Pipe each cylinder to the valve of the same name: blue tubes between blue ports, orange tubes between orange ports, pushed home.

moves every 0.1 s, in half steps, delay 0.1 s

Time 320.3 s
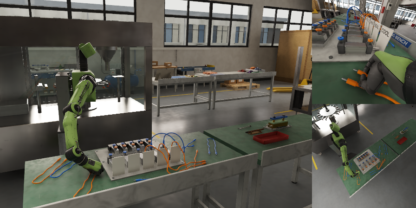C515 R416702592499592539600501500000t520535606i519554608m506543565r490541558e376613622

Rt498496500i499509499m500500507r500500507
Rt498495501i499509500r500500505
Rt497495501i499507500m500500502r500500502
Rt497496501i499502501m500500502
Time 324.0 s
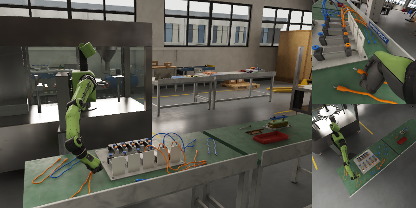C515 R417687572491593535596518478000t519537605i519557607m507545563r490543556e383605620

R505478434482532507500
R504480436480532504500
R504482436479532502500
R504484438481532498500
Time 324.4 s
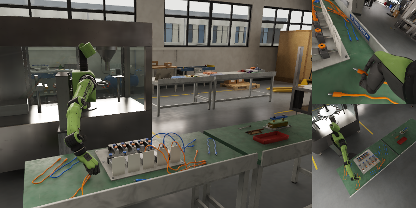C515 R418683558494597523586517453000t519537605i519557607m507545563r490543556e385602619

R504484438480532496500
R502484442480532496500
R502484442479532493500
R503486444478530490500
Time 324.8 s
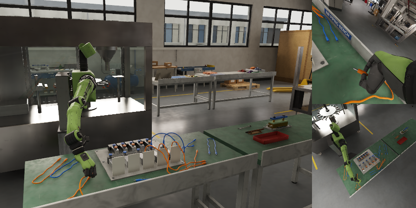C515 R419679542502600507570504429000t519537605i519557607m507545563r490543556e386602619

R501488448479530488500
R498488451479530488500
R497488453479528488500
R498488455480528487500
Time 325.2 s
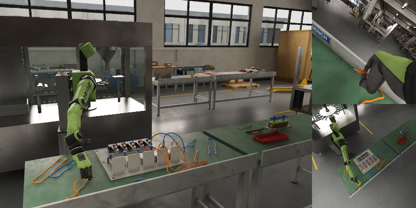C515 R419676532509599493554489417000t519537605i519557607m507545563r490543556e386603619

R499488458478528486500
R498488460477528488500
R497490463477528488500
R497490468477526488500
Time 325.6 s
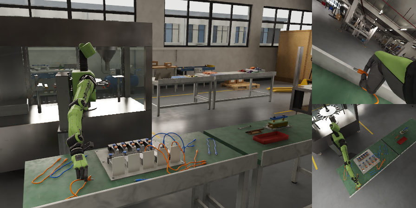C515 R419673521516594471531467411000t519537605i519557607m507545563r490543556e386606620

R497490472476526489500
R499490478475528491500
R499490482475528493500
R499488487476530496500
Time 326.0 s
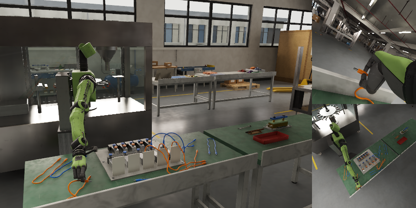C515 R418671515515587454512452413000t519537605i519557607m507545563r490543556e387609621

R501488492477530497500
R503486497480532500500
R505482504483534503500
R508478512486534507500
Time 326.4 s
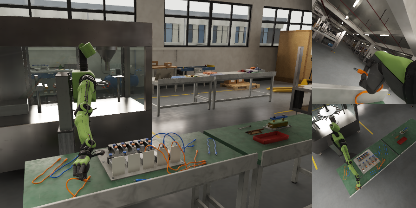C515 R418668513503579438492439421000t519537605i519557607m507545563r490543556e392614623

R512470518489534510500
R514460522492534512500
R514450524497534516500
R513440525503532519500
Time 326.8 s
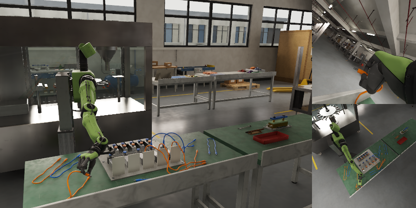C515 R420661517480573435478432430000t519537605i519557607m507545563r490543556e401614625

R512432527509532519500
R510426526516528518500
R506422525520524518500
R500422524523520517500
